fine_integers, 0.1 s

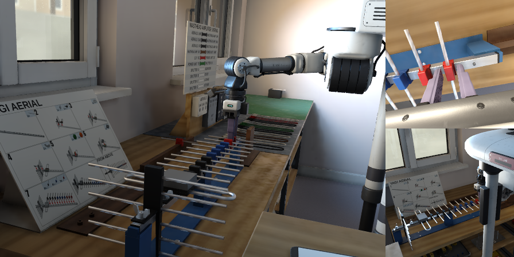R 560 -129 131, -1 0 -100, 1 -100 0, 26. Base. Camera 282 1065 410, 32 -92 -21, -94 -34 6
56000,-12859,13122,-31392,-79,131,2580,0,0,0

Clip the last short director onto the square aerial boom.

56511,-13231,15422,-31393,-83,128,2580,-2,0,-1
